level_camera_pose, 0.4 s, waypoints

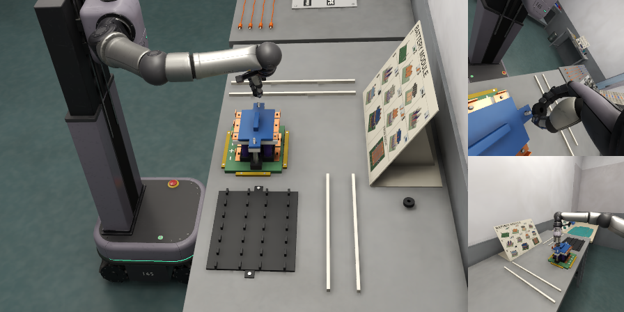R -36 1100 1496, 0 100 0, -28 0 96, 22, tips 12 21 104, 19 55 105, 6 56 105, -8 36 47. Base. Camera 1263, -6 67 74, 100 9 0
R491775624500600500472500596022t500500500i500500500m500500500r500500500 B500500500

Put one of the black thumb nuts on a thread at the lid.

R491780623500600500459500591007t501512497i499493498m500494498r500499501
